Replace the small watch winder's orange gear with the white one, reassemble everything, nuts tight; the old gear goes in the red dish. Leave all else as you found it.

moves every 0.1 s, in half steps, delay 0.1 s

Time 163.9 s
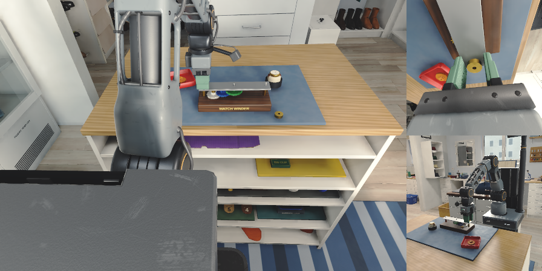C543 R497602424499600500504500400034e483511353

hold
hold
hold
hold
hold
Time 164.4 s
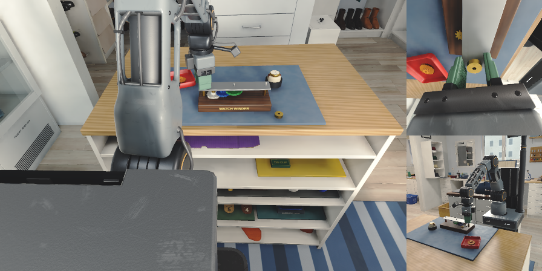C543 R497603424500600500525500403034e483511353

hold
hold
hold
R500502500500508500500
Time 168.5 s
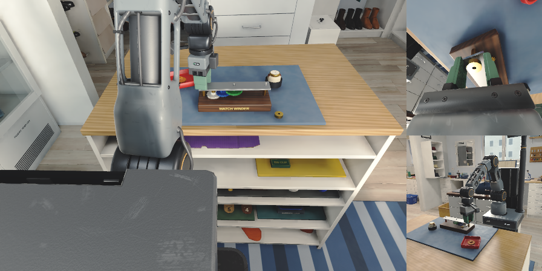C543 R497603424500600501518499598034e483511353

R500502500500378500500
R500502500500378500500
R500502500500378500500
R500502500500378500500
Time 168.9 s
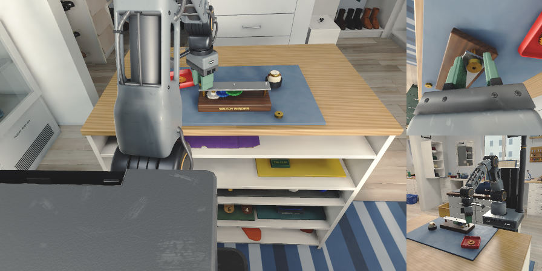C543 R497603424500600501434499575034e483511353

R500502500500378500500
R502502501499378498500
R502502501499378498500
R500504500500378500500
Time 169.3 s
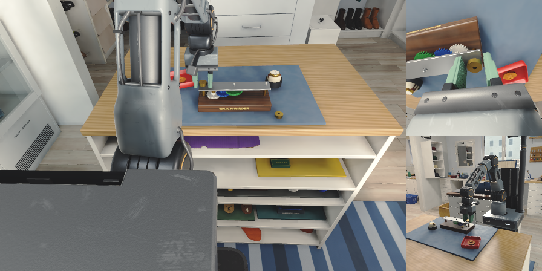C543 R497603424500600501400500495034e483511353

R498504499500378500500
R500502500500378500500
R500502500500378500500
R500502500500380500500
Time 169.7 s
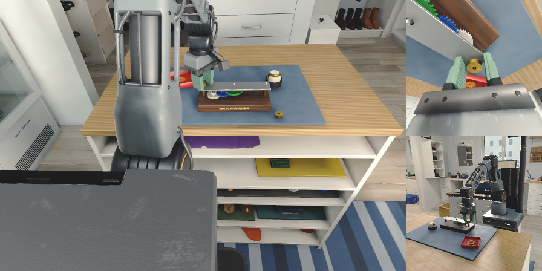C543 R497603424500600501442501419034e483511353

R500502500500378500500
R500502500500386500480
R500502500500428500500
hold
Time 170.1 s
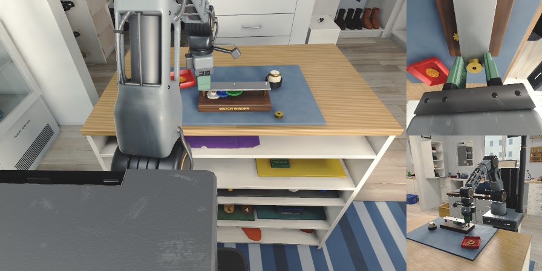C543 R497603424499600501520501402034e483511353

R500502500500496500500
hold
hold
R500502500500508500500
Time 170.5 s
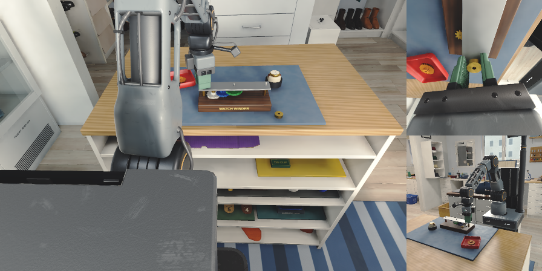C543 R497603424499600501525501403024e483511353

R500502500500550500500
R500502500500596500500
R500502500500618500500
R500502500500620500500
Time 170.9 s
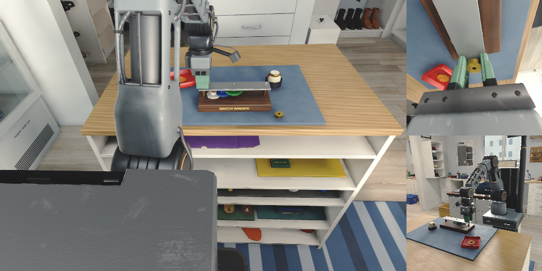C543 R497603424499600501479501402024e483511353

R500502500500622500500
R500502500500622500500
R500502500500622500500
R501502502500622500500
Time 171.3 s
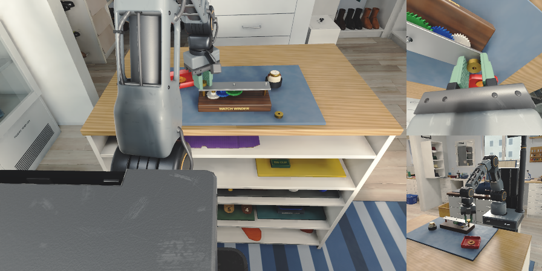C543 R497603424499600501411500455024e483511353

R501502502500622500500
R501502502500622500500
R501502502500622500500
R501502502500622500500
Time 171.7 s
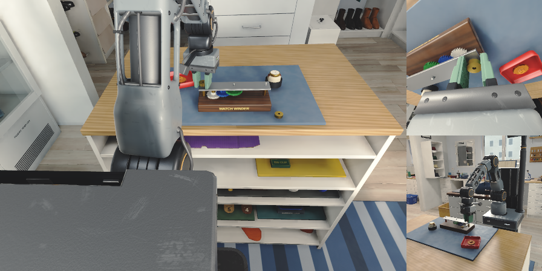C543 R497603424500600501409499542024e483511353

R501502502500622500500
R502502501500622500500
R502502499500622500500
R502502499500622500500
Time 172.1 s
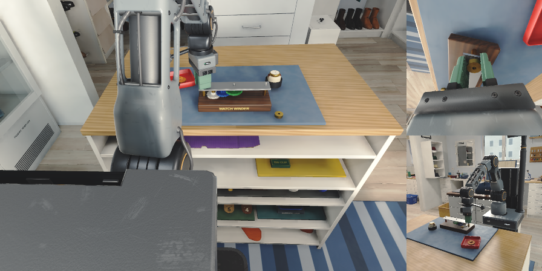C543 R497603424500600501476499597024e483511353

R502502500500622500500
R502502500500622500500
R502502500500622500500
R502502500500622500500
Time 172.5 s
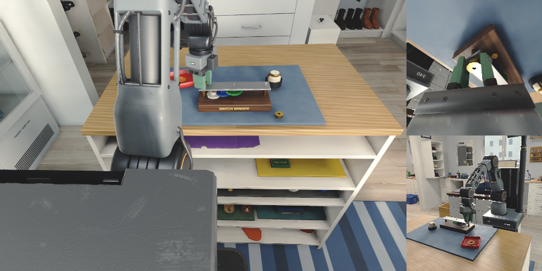C543 R497603424500600501560500580024e483511353

R502502500500622500500
R502502500500614500510
R502502499500574500500
R500502500500528500500
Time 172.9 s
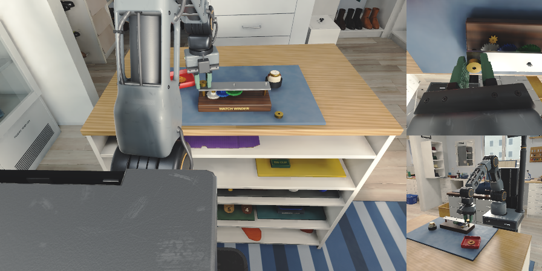C543 R497603424500600501600500509024e483511353

hold
hold
hold
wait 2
R500504500500452500500
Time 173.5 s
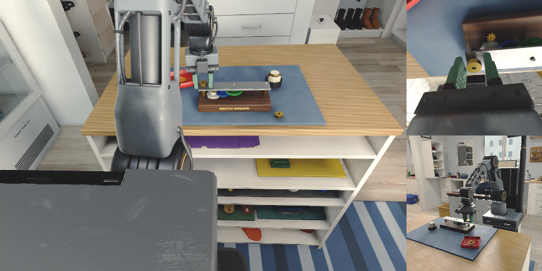C543 R497603424500600501600500504034e483511353

R500502500500402500500
R500502500500382500500
R500502500500380500500
R502502499500380500500
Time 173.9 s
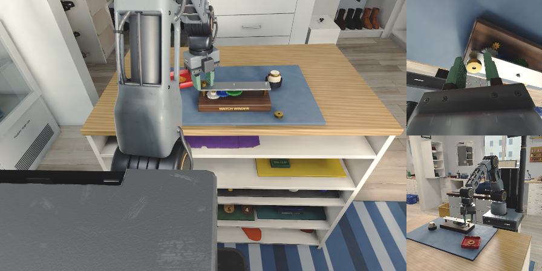C543 R497603424500600501583500556034e483511353

R502502499500380500500
R500502500500380500500
R500502500500380500500
R500502500500380500500
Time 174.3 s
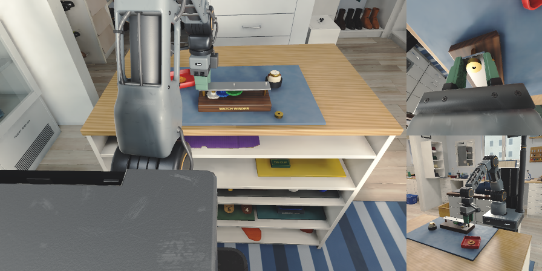C543 R497603424500600501509499600034e483511353

R500502500500380500500
R500502500500380500500
R500502500500380500500
R500502500500380500500
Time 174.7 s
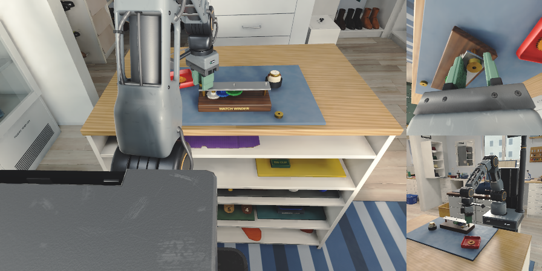C543 R497603424500600501429499570034e483511353

R500502500500380500500
R500504500500380500500
R500504500499380498500
R500502500499380498500
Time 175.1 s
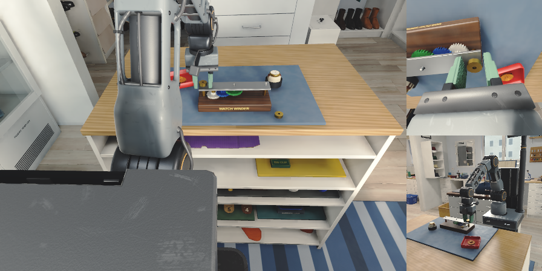C543 R497603424499600501401499489034e483511353

R500502500500380500500
R500502500500380500500
R500502500500380500500
R500502500500380500500
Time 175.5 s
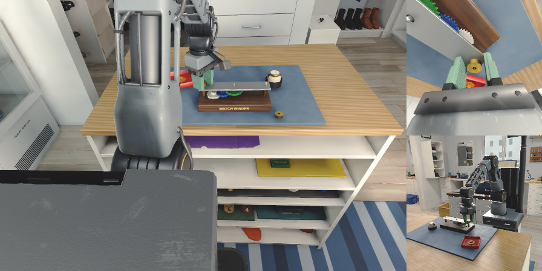C543 R497603424500600501445501417034e483511353

R500502500500380500500
R500502500500380500500
R500502500500380500500
R500502500500380500500
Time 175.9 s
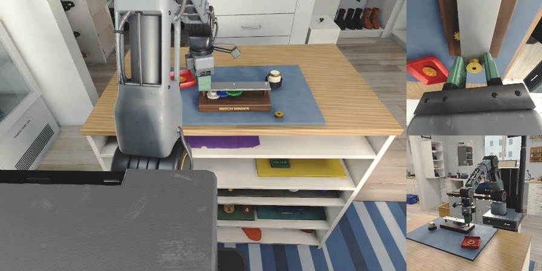C543 R497603424500600501530501405034e483511353

R500502500500388500480
R500502500500430500500
R500502500500474500500
hold
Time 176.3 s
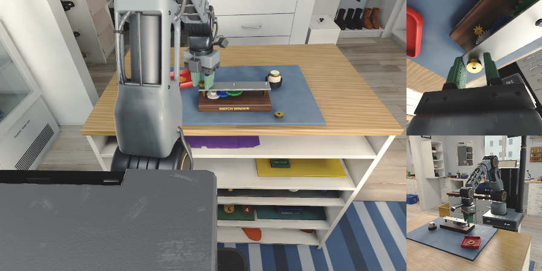C543 R497603424500600501586501449034e483511353

hold
R500502500500500500500
hold
hold
R500502500500548500500
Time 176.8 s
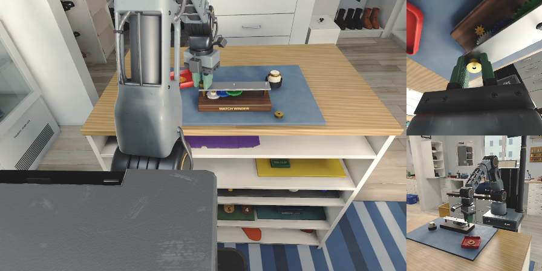C543 R497603424500600501587501451024e483511353

R500504500500594500500
R500504500500614500500
R500502500500614500500
R500504500500616500500
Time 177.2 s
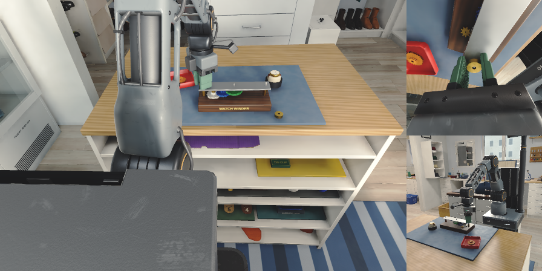C543 R497603424500600501540501408024e483511353

R500504500500616500500
R500504500500614500500
R500504500500614500500
R500504500500616500500
